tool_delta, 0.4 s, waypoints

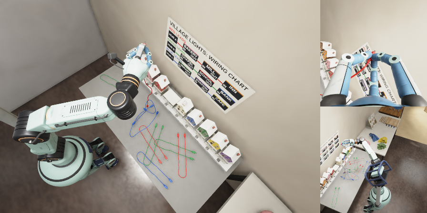R -39 497 424, 21 11 97, 91 -37 -16, 3, tips 0 -13 145, 2 2 141, -10 7 145. Base. Camera 1247, 5 93 35, 100 -5 0

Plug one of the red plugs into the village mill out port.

R539520489495504491501t499517490i494498497m519481483
